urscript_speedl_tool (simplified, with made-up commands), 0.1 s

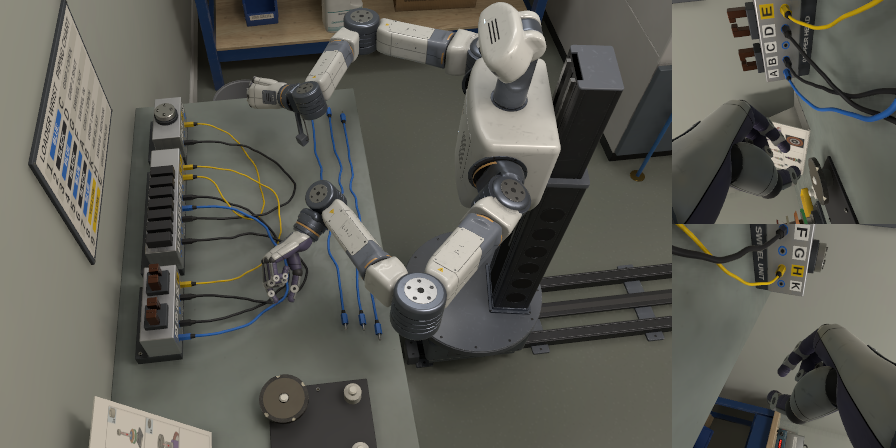R -214 1213 1256, -17 54 82, -99 -9 -14, 9, tips 15 29 124, 15 64 125, 6 44 74, -10 40 66, -22 39 59. L -130 1212 652, 6 54 -84, 99 9 13, 8, tips 15 -30 125, 15 -64 125, 6 -43 74, -10 -40 66, -21 -39 59. Base. Camera 1322, -1 82 57, 100 2 0

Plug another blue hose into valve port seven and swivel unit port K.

right: speedl(in_tool([0.000, 0.000, 0.000, 0.00, 0.00, 0.00]), a=5)
right: rq_move(230)
right: set_thumb([0.000, 0.000, 0.000])
right: set_index([0.000, 0.000, 0.000])
right: set_middle([0.000, 0.000, 0.000])
right: set_ring([0.000, 0.000, 0.000])
right: set_little([0.000, 0.000, 0.000])
left: speedl(in_tool([0.000, 0.000, 0.000, 0.00, 0.00, 0.00]), a=5)
left: rq_move(232)
left: set_thumb([0.000, 0.000, 0.000])
left: set_index([0.000, 0.000, 0.000])
left: set_middle([0.000, 0.000, 0.000])
left: set_ring([0.000, 0.000, 0.000])
left: set_little([0.000, 0.000, 0.000])
set_base([-0.154, -0.031, 0.00])
